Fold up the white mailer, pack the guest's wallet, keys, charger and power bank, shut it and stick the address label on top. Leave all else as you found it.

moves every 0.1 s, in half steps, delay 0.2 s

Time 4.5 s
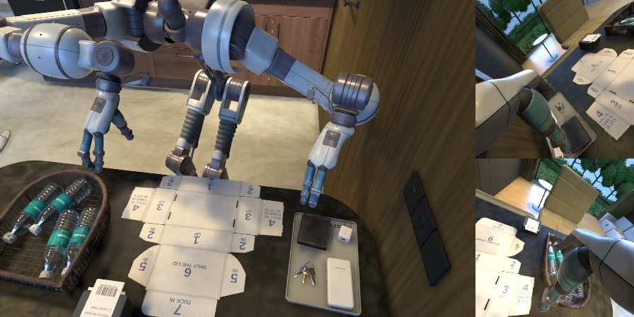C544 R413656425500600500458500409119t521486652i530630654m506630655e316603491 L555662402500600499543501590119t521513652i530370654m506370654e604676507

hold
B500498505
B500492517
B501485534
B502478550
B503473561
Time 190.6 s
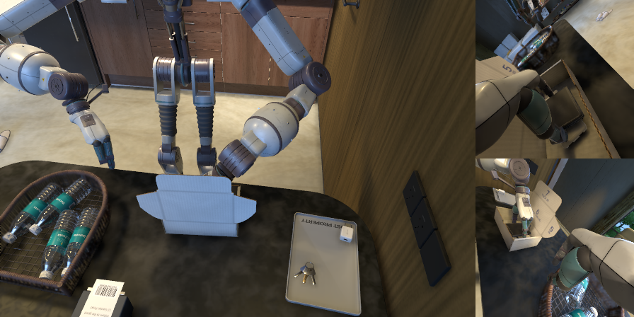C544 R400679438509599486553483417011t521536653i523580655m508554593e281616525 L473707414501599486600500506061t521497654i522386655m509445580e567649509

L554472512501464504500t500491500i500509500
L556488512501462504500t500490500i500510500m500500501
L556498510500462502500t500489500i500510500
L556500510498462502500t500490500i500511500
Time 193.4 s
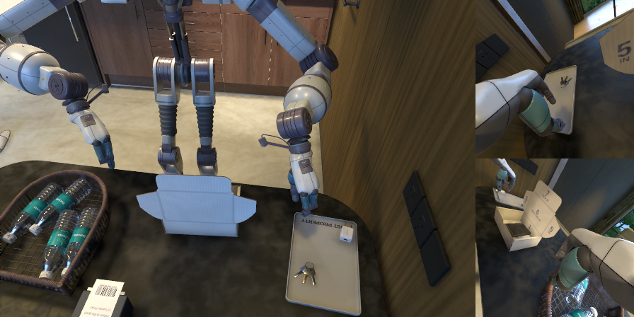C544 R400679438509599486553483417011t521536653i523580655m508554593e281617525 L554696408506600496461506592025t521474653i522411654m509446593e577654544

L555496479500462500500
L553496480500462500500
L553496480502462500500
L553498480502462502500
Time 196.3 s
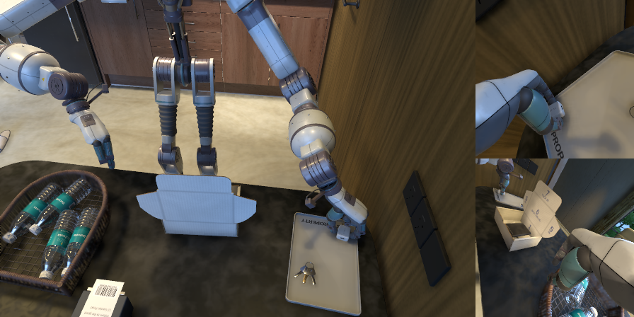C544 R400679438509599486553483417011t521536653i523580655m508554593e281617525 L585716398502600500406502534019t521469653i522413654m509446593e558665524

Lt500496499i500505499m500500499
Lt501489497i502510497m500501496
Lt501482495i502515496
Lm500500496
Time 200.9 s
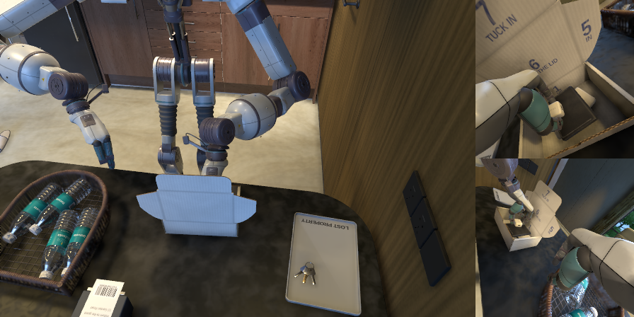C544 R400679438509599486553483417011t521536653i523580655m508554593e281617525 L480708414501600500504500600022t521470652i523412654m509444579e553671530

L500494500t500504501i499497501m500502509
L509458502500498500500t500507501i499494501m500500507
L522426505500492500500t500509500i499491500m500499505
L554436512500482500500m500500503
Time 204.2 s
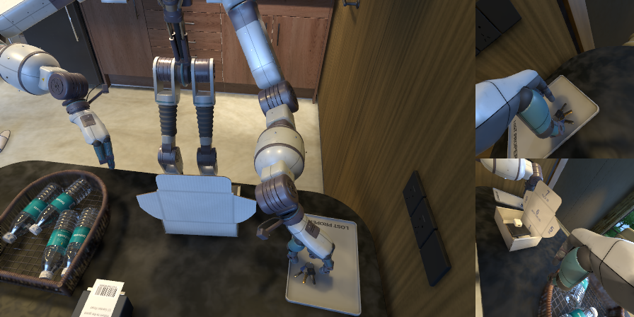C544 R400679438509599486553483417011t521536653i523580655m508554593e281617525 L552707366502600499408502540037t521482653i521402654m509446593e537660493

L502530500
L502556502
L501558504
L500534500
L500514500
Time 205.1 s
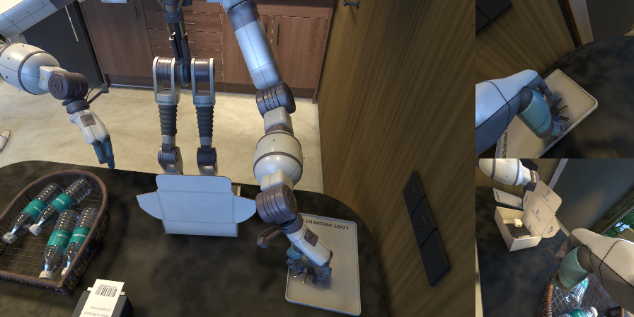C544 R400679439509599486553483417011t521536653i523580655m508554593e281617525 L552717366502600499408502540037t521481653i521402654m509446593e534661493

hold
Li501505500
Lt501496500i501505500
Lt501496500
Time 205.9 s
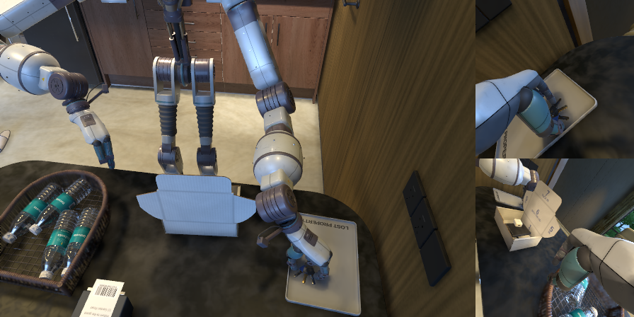C544 R400679438509599486553483417011t521536653i523580655m508554593e281617525 L552717366501600499408502540028t521477653i522412655m509446593e534661493

Lt500495500i500504500
Lt500495500i500504500
Lt500495500i500504500
Lt500495500i500505500
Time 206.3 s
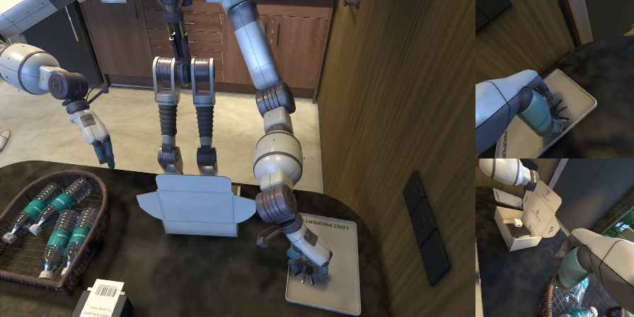C544 R400679438509599486553483417011t521536653i523580655m508554593e281617525 L552717366501600499408502540022t521474653i523417655m509446593e534661493

Lt500494500i500505500
Li500502500
L502508500502498498500t500494500i500499500
Lt500493500
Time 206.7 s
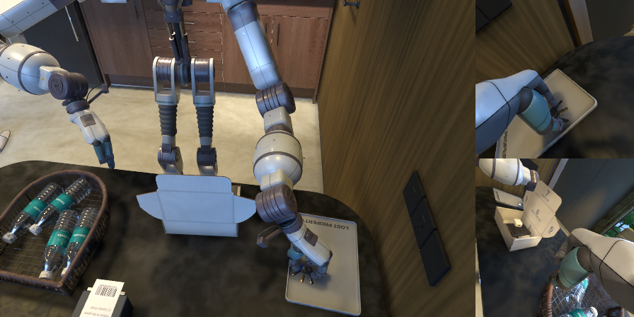C544 R400679438509599486553483417011t521536653i523580655m508554593e281617525 L552716366501600499408502540018t521472654i523420655m509446593e534661493

Lt501493500
Lt501492500
Lt501492499
L502510502t501491499
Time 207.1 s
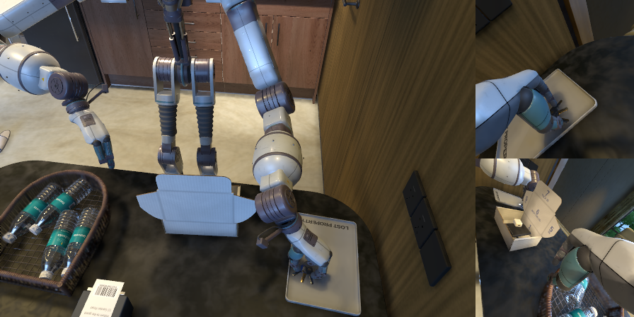C544 R399679439509599486553483417011t521536653i523580655m508554593e281617525 L552716366502600499408502539016t521468654i523419655m509446593e534661493

Lt500495499
Lt501492498i501507498m500500499
Lt501487497i502512497m500500496
Lt501483496i502516496
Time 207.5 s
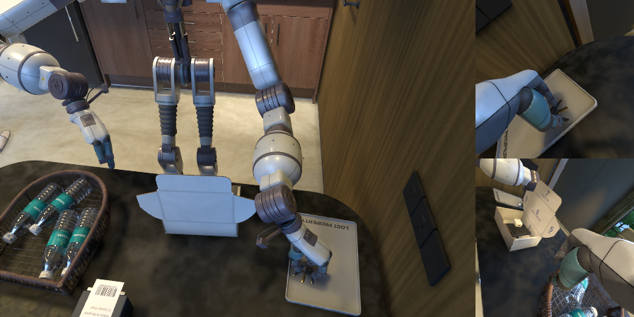C544 R399679438509599486553483417011t521536653i523580655m508554593e281617525 L552716366502600499408502539013t521465654i523419655m509446593e534661493

Lt502483496m500500496
Lm500500496
Lm500500496
Lm500500496
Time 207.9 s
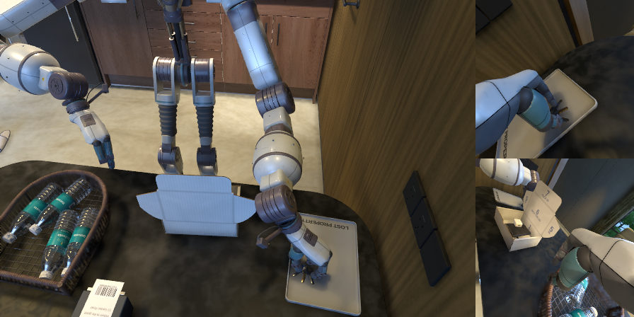C544 R400679438509599486553483417011t521536653i523580655m508554593e281617525 L552716366502600499408502539012t521465654i523420655m509446587e534661493

hold
L502506502m500500496
L502496500
L502480500m500500496
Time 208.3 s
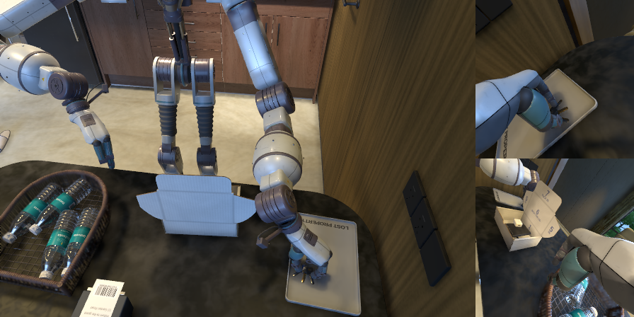C544 R400679438509599486553483417011t521536653i523580655m508554593e281617525 L552716366502600499408502539012t521465654i523420655m509445583e534661493

L500454500e516490498
L500438500m500499498
L498456500
hold
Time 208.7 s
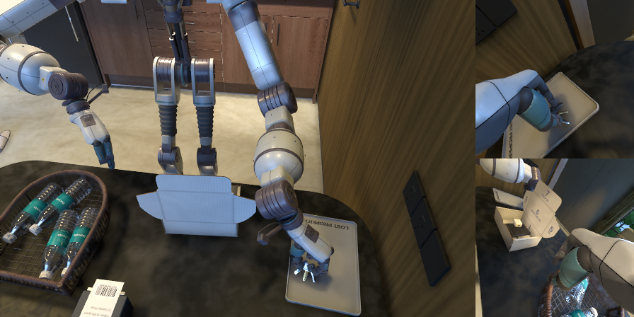C544 R400679438509599486553483417011t521536653i523580655m508554593e281616525 L552708366502600499408503539011t521464654i523420655m509445579e537660493

L500502502
L502502500
hold
hold
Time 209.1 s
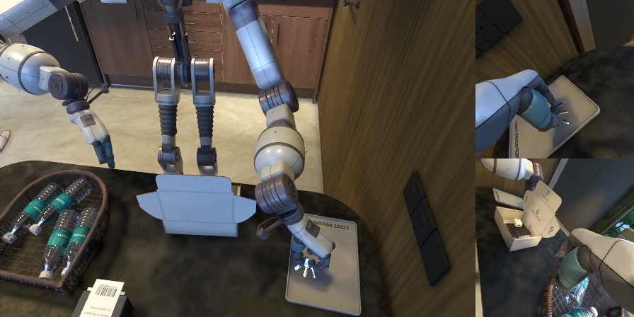C544 R400679438509599486553483417011t521536653i523580655m508554593e281617525 L552706366502600499408502539012t521464654i523420655m509445579e537660493

L500502502
L500502502
L500502502
hold
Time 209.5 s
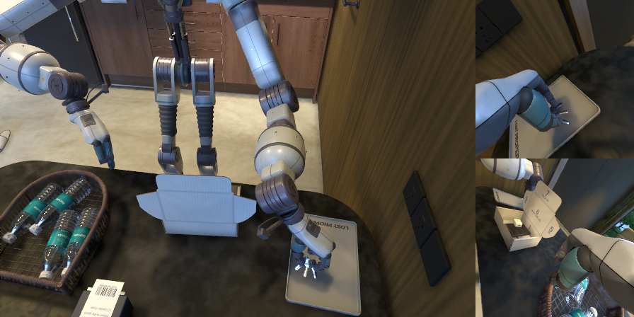C544 R400679438509599486553483417011t521536653i523580655m508554593e281617525 L552706366502600499408502539012t521464654i523420655m509445579e537660493

hold
L489472525500506500500
L477446550500510500500
L466448577500514500500
L458468594500516502500
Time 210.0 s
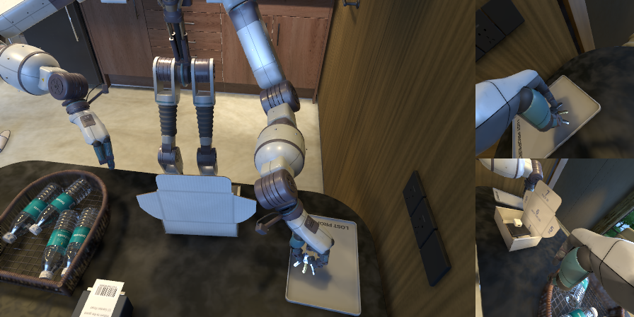C544 R400679438509599486553483417011t521536653i523580655m508554593e281617525 L549699373503600499410503543012t521464654i523420655m509445579e540662498

L456482602502518502500e542528587
L453484601502520502500e541520583
L453484601502518502500e537516582
L451486601503518503500
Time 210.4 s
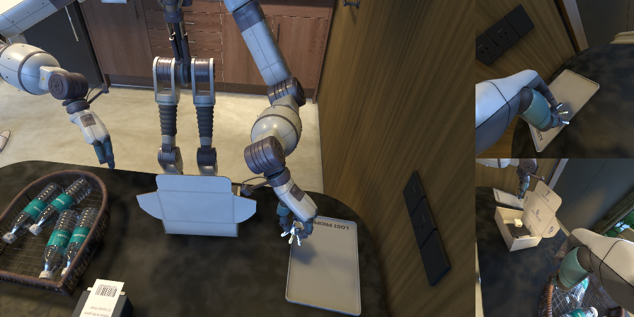C544 R400679438509599486553483417011t521536653i523580655m508554593e281616525 L541695391503600498416503554012t521464654i523420655m509445579e549667515

L449484600505520503500
L441482591504520501500
L423482575502520502500
L406486556502520502500e494512518
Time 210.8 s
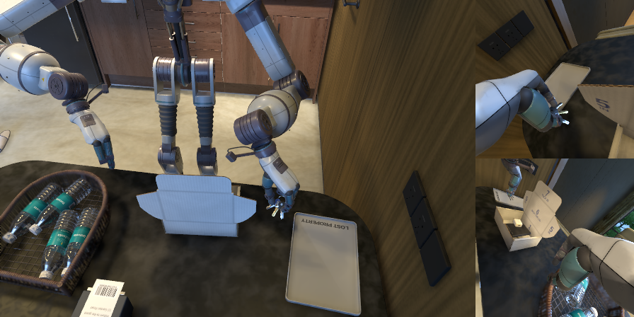C544 R400679438509599486553483417011t521536653i523580655m508554593e281616525 L530691411502600499424502565012t521464654i523420655m509445579e554670531

L395488536504520501500e480512494
L389490519504518501500e467514479
L386492505502518502500e454516469
L387500501502520502500e451518466
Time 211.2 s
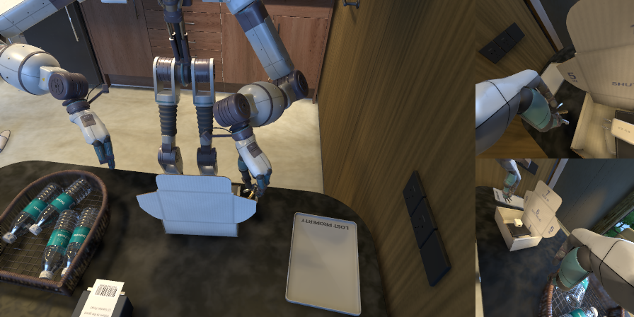C544 R400679438509599486553483417011t521536653i523580655m508554593e281616525 L506688420502600499435502576012t521464654i523420655m509445579e550673532

L390502494502520502500e448518462
L389502490500518502500e444514461
L388502486500518502500e442512462
L395510489500518502500e445510465
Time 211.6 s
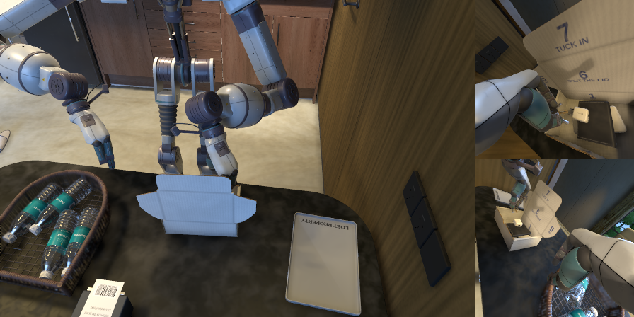C544 R400679438509599486553483417011t521536653i523580655m508554593e281617525 L482689418501600500446501584012t521464654i523420655m509445579e539676524

L420536491500514502500
L450562495500508502500
L477580499500504502500
L494582501
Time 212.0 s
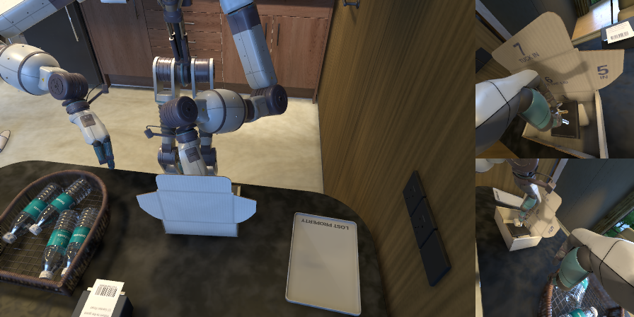C544 R399679438509599486553483417011t521536653i523580655m508554593e281617525 L468696416501600501453500588012t521464654i523420655m509445579e530679520

L502562502e508506525
L502536502
L502516500498500500500t500494498i501504499
hold
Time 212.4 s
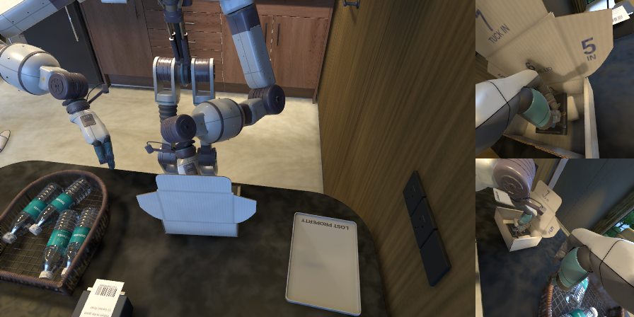C544 R400679438509599486553483417011t521536653i523580655m508554593e281616525 L467708416501600501454500589000t523451650i525433652m509445579e529680524

L502508502t499504501i499496501m500500502
Lt499518503i497483503m500501505
Lt499527503i496474503m500501512
Lt499528503i497474503m500501507
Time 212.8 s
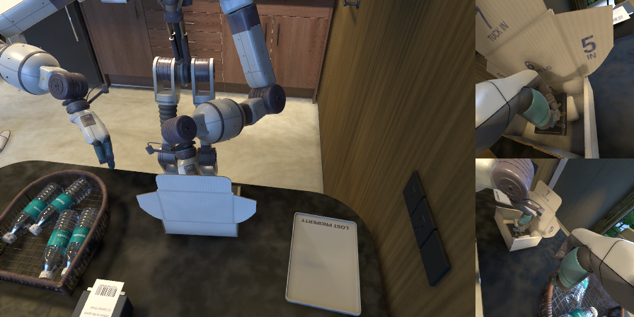C544 R400679438509599486553483417011t521536653i523580655m508554593e281617525 L467708416500600500454501589000t523452650i525430652m509445581e530680525

Li498482501
Lt499508500i498488500m499500503
Lt500501500i499491500m499500505
Lt500499500
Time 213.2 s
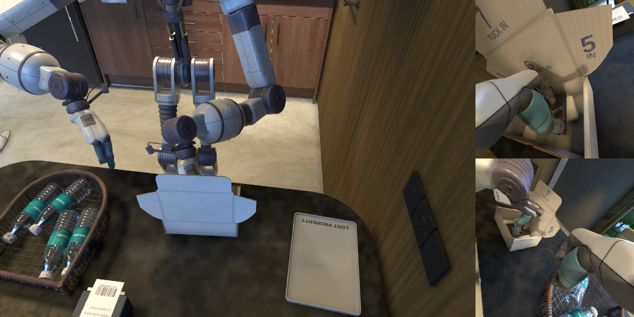C544 R400679438509599486553483417011t521536653i523580655m508554593e281617525 L467709416501600500454501589033t521479653i522406654m509446589e530680525

hold
Lt500497500
Lt500492499i500506500m500500498
Lt501487498i502512499m501501496
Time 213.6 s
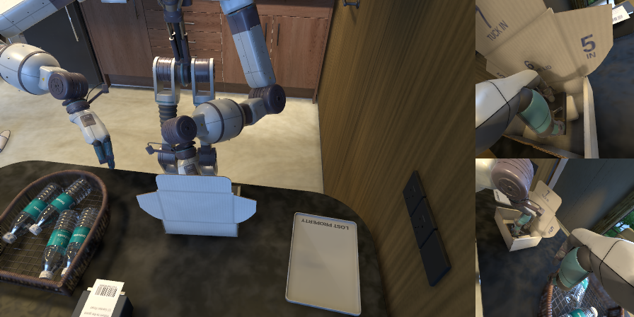C544 R400679438509599486553483417011t521536653i523580655m508554593e281617525 L467709416501600500454500589035t521479653i521402654m508446593e530680525

Lt501485498i502514499
Lt501492499i502511499m500500496
Lt499510501i499494501m500499503
Li498490502
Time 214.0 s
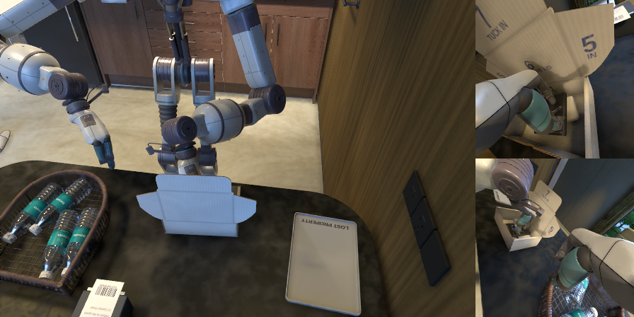C544 R400679438509599486553483417011t521536653i523580655m508554593e281617525 L467709416501600500454501589015t522465652i523414653m509447589e530680525

Li498489501m500500503
Lt500505501i498491501m500500502
Li499492500
Lt500501500
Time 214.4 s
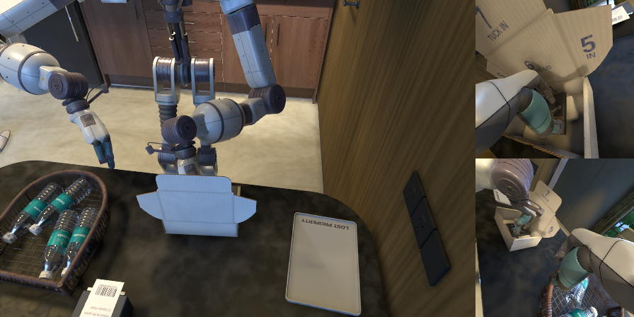C544 R400679438509599486553483417011t521536653i523580655m508554593e281617525 L467709416501600499454501589031t521478653i521406655m509446592e530680525

hold
R503500495501504496500 L502498500
R509500484503512485500 L502476500t500499500i499498500
R514500472505518476500 L504450499500502502500i500501500
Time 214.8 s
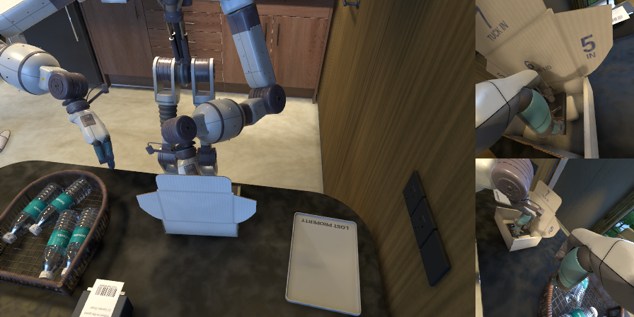C544 R400679438510599486552483416011t521536653i523580655m508554593e281617525 L467708417501600500454501589034t521479653i521401655m509446593e530680525

R518500469506522474500 L511428502500506502500i500504500
R518498469504524474500 L524426505501512504500i501505500e538480487
R518500469504524472500 L541440507500524508500
R520502471504524472500 L556458512498532511500
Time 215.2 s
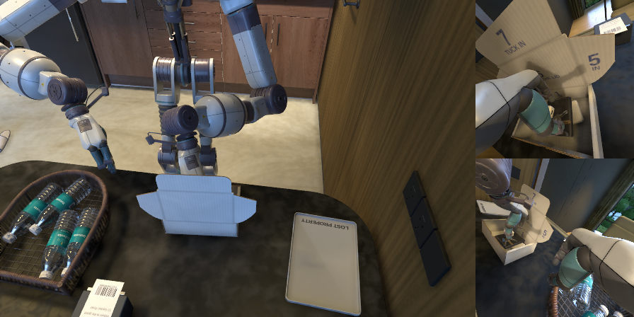C544 R404678432525596487535479409011t521536653i523580655m508554593e284622525 L469695417499600500458500591032t521478653i521404655m509446593e533678522

R520502471504524474500 L563466514499534513500
R520500471504524474500 L564464512497534515500
R516500470504524472500e522540505 L570464511496532519500
R518502471504524472500 L576468508496526526500
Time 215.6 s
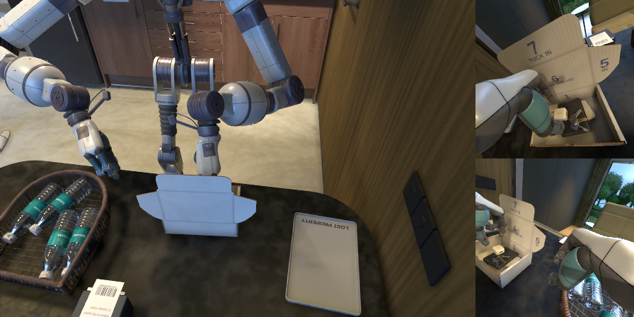C544 R409678425541590486515478404011t521536653i523580655m508554593e288631526 L481687419491600499481499598032t521478653i522406655m509446593e552671529

R520502471504524472500 L577472503493516532500
R520502471504524472500 L576478499491506535500
R518502471504524474500 L571486496492496537500
R520502471504524474500 L564492494494490536500
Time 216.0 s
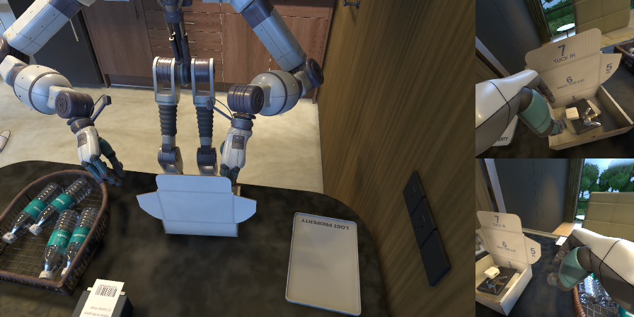C544 R413678419556580481493481402011t521536653i523580655m508554593e294641528 L495680420471596496494502600032t521478653i522406655m509446593e569662543

R522504470504524472500 L557498491494486536500
R522502470504524472500 L553500490493484534500
R520502471504524474500e549556509 L551502490495482534500
R520502473504524474500 L549502491495482534500
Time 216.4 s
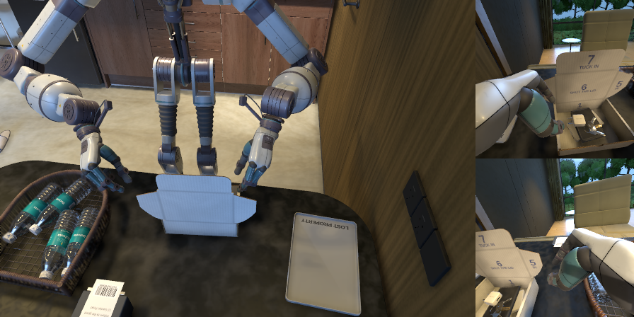C544 R418678412567569473474489404011t521536653i523580655m508554593e303653530 L507678418448585488485504599032t521478653i522406655m509446593e572661556

R522504472504524474500 L549504489495482534500
R519502475505522476500 L548502485493482532500
R511500485503514485500 L548500475493482532500
L542502458494484530500
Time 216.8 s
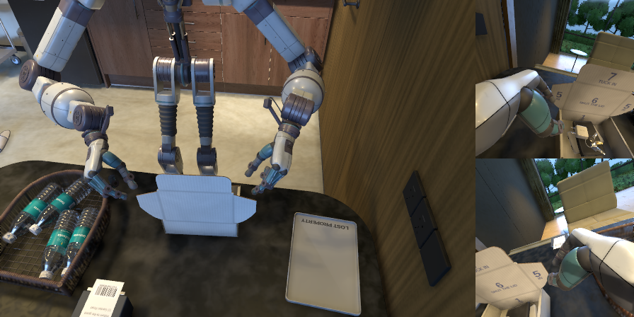C544 R423677406574557464457499410011t521536653i523580655m508554593e314664532 L517678415431569478472503596032t521478653i522406655m509446593e569664564

L524502427497490521500
L510502416498494511500
L502500444
L500502482
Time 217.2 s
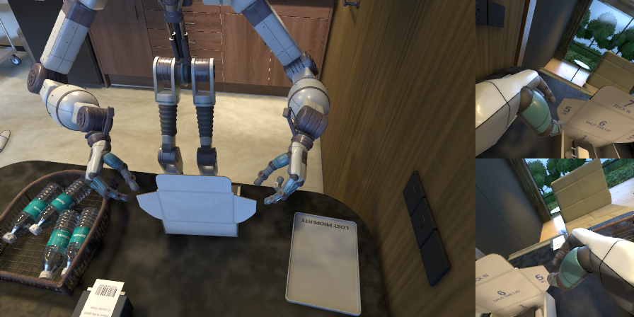C544 R423677405574555463455501411011t521536653i523580655m508554593e316666533 L522677400423556470464500593032t521478653i522406655m509446593e565667556

hold
R501498504
hold
hold
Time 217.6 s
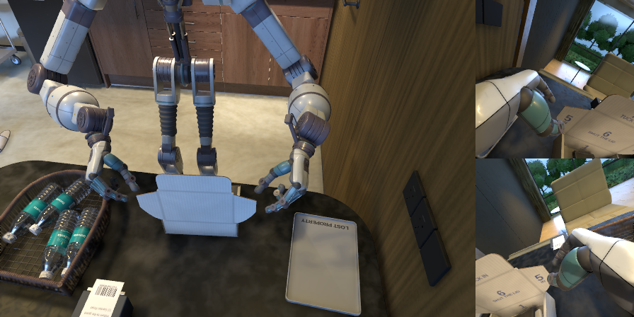C544 R423677406574555463455500411011t521536653i523580655m508554593e316666533 L522677400423556470463500593032t521478653i522406655m509446593e564668554

L498502498
L498500498
hold
hold
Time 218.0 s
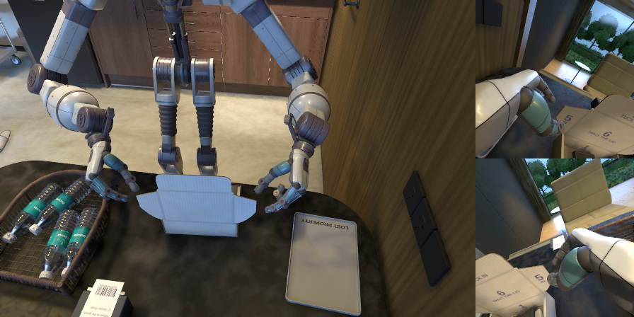C544 R423677406574555463455500411011t521536653i523580655m508554593e316666533 L522677399423556470463500593032t521478653i522406655m509446593e564668554

hold
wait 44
R511510495500502500500 L489508496500498500500t500498500i500503500
R522518489500504500500 L478518493500494500500t500494500i500507500
R530522487500506500500 L471524490500494500500t500491500i501510500
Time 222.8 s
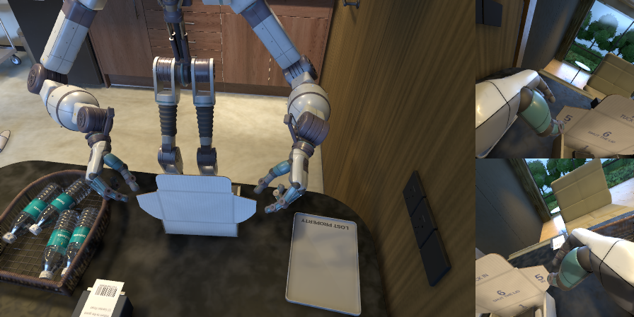C544 R423677405574555463455500411011t521536653i523580655m508554593e317667533 L522677399423556469463500593031t521478653i522406655m509446593e563668554

R530520487500508500500e542524495 L473520490500494500500t500489500i501511500
R530522487500508502500e542522495 L471520490500494500500t500490500i501505500
R526520488500506502500 L474518492500494500500t500497500i501505500
R517514494500504500500 L483514496t500497500i500504500
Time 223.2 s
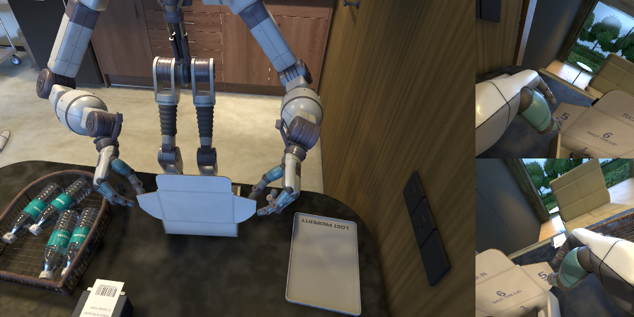C544 R429682403573555459451501413011t521536653i523580655m508554593e326672531 L516682397424556466459500591015t521468653i523417655m509446593e557673553

L495504497500498500500t500500499i500502500
L500500500t501494499i501506499m500500498
Rt500503500i500499500 Lt500498500i500503500m500499500
Rt500506500i500496500 Lt499498500i500504500
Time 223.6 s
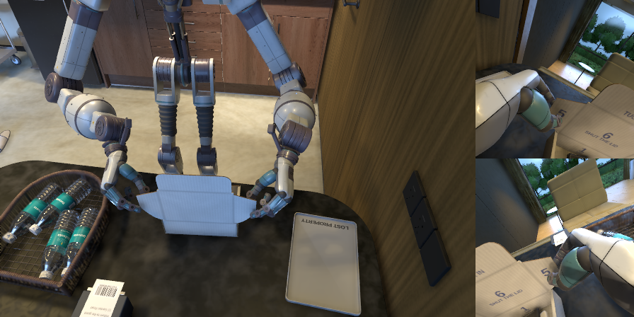C544 R432684401572556458449500414011t521536653i523580655m508554593e330674531 L513684396425556465457500590010t522464653i523421655m509446593e554675553

Rt500506500 Lt499498501i500503501
Rt500506500i500495500 Li501504500
Rt500505500i500495500 Lt500496500i501505500
Rt500505500i501495500 Lt500495500i501506500
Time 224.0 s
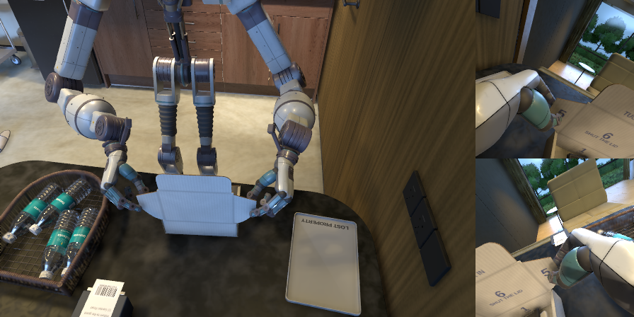C544 R432684401572556458449500414004t521541653i524576655m508554593e330674531 L513684396425556465457500590005t521461653i524426655m509445593e554675553

Rt500505500i501495500 Lt500495500i500505500
Rt500505500i501495500 Lt500495500i500506500
Rt500505500i500495500 Lt500495500
Rt500503499i500497499 Lt501497499i501504499
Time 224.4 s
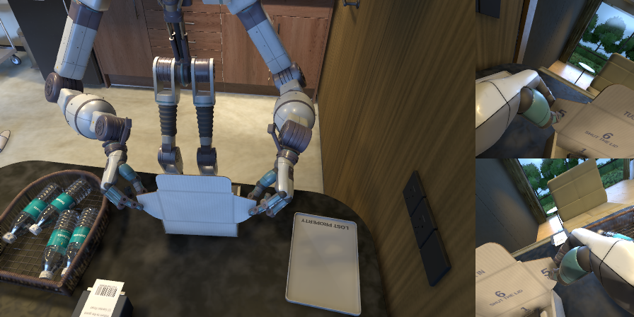C544 R432684401572556458449500414000t521547654i525570655m508554593e330674531 L513684396425556465457500590000t521455653i525432655m509445593e554675553

Rt501508497i501492497m500500497 Lt501491497i502510496m500501497
Rt502514494i503486494m500499496 Lt502485495i503515494m500501496
Rt502515494i503486494m500500496 Lt501484494
Rt502515495i503486495m500500496 Li502513495m500500496
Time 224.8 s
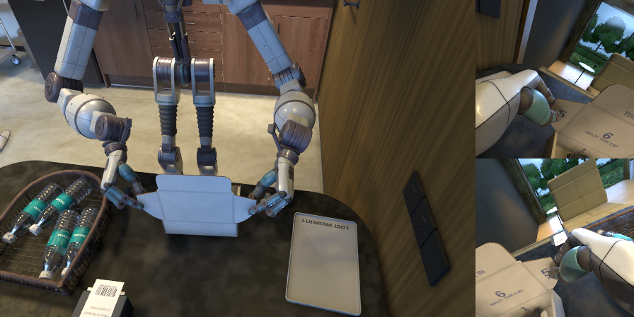C544 R432684401572556458449501414000t521549653i525568655m508554591e330674531 L513684396425556465457500590000t521454653i525435655m509446591e554674553

Ri502486495m500500496 Lm500500496
Rm500500496 Lt502485495m500500496
Rm500500496 Lm500500496
hold
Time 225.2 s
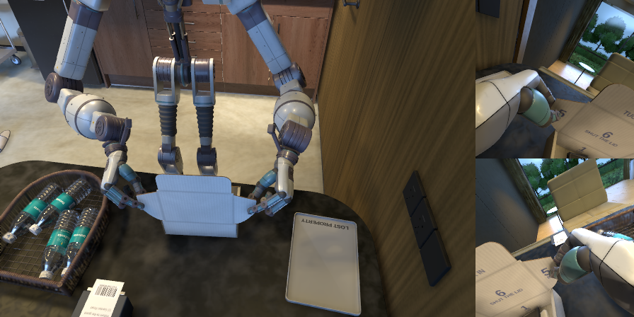C544 R432684401572556458449501414000t522550653i526568655m508554586e330674531 L513684396425556465457500590000t521453653i525435654m509446586e554674553

Rm500500496 Lm500500496
R498498500 L502498502
Lm500499497
Rm500501498 L502498502
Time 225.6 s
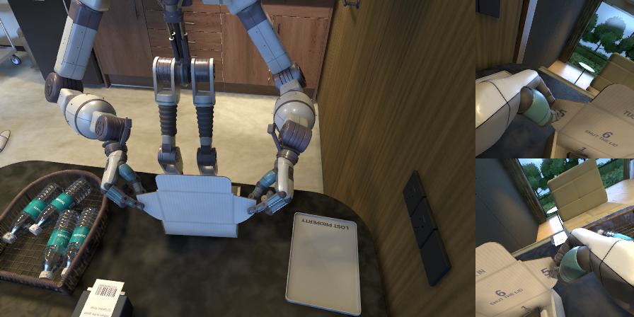C544 R432684401572556458449501414000t522550653i525568655m509554581e330674531 L513684396425556465457500590000t521454653i525435654m509446582e554674553

hold
hold
R500500508500514500500 L500498508500484500500
R503500514500530500500 L499498515500470500500
R504500520500538500500e587554542 L499500521500462500500
